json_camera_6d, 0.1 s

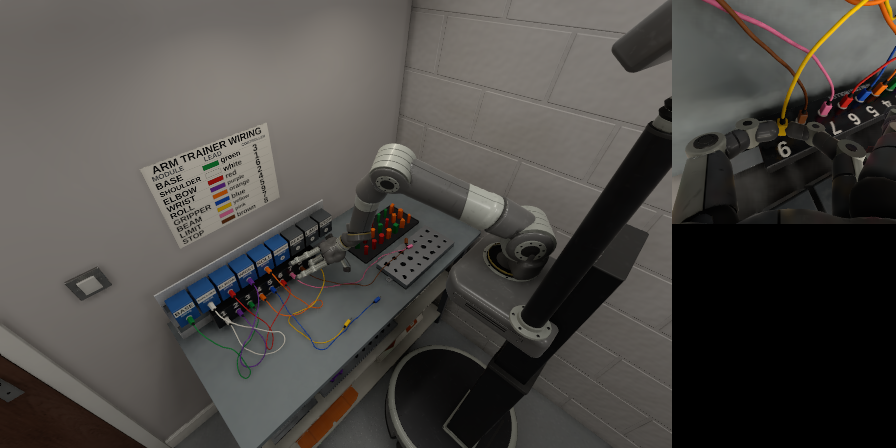R -83 170 1318, -60 52 61, -66 11 -75, 7, tips 0 -18 157, 30 125 156, 0 12 161, -30 125 156. Base. Camera 1084, -2 -74 -67
{"arm": {"position": [-0.083, 0.170, 1.318], "rotation": [0.456, 0.847, -0.273, -0.657, 0.113, -0.746], "gripper": 0.007, "thumb": [0.000, -0.018, 0.157], "index": [0.030, 0.125, 0.156], "middle": [0.000, 0.012, 0.161], "ring": [-0.030, 0.125, 0.156]}, "base": [0.000, 0.000, 0.000]}

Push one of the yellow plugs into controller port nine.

{"arm": {"position": [-0.090, 0.175, 1.334], "rotation": [0.467, 0.841, -0.274, -0.655, 0.120, -0.746], "gripper": 0.000, "thumb": [0.000, -0.010, 0.154], "index": [0.030, 0.125, 0.156], "middle": [0.000, -0.004, 0.153], "ring": [-0.030, 0.125, 0.156]}, "base": [0.000, 0.000, 0.000]}
